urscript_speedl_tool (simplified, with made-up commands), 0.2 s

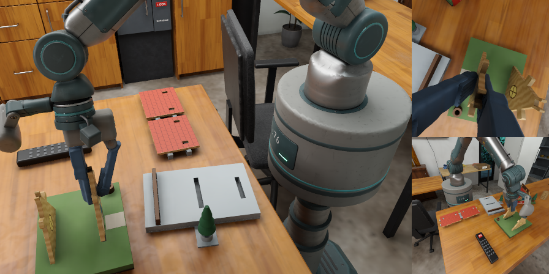R -201 503 458, 9 94 -32, -95 -1 -30, 7. Base. Camera 608, 0 63 78, 100 0 0

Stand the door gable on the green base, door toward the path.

speedl(in_tool([-0.003, 0.006, 0.012, 0.00, 0.00, 0.00]), a=5)
rq_move(255)
set_base([0.000, 0.000, 0.00])
